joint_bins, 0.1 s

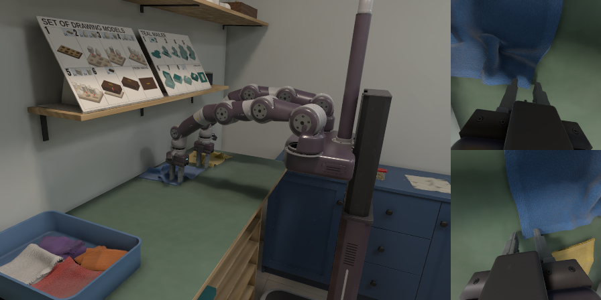R joints -6 81 -3 56 0 43 -85, 612 -129 895, 6 1 -100, 100 2 6, 34. L joints -10 84 6 34 0 52 -83, 636 93 894, 8 -1 -100, -100 5 -8, 34. Torso joints 831. Base. Camera -82 1281 1463, 36 -89 -29, -92 -39 5

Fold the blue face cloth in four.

128 131 128 125 128 128 128 93 128 134 124 123 129 131 128 93 128 128 128 128
